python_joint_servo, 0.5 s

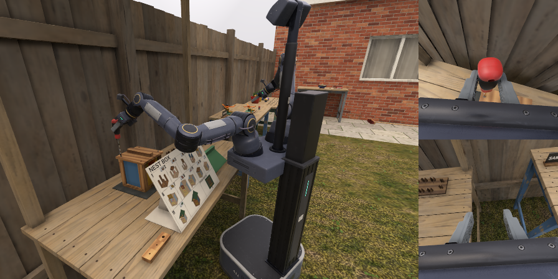R joints 0 20 -49 93 61 57 75, 516 -431 368, 70 33 -64, 43 -90 0, 50. L joints 95 69 113 84 66 -66 28, 455 696 346, 61 47 -64, 62 -79 1, 32. Torso joints 582. Base. Camera -582 916 641, 74 -58 -35, -62 -79 0
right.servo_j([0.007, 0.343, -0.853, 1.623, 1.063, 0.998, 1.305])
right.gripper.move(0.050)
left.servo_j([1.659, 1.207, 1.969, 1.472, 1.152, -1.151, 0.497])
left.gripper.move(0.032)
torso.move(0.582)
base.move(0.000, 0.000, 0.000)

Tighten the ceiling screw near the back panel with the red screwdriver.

right.servo_j([0.009, 0.345, -0.852, 1.626, 1.067, 0.997, 1.300])
left.servo_j([1.667, 1.266, 2.055, 1.360, 1.394, -1.136, 0.045])
left.gripper.move(0.000)
torso.move(0.583)
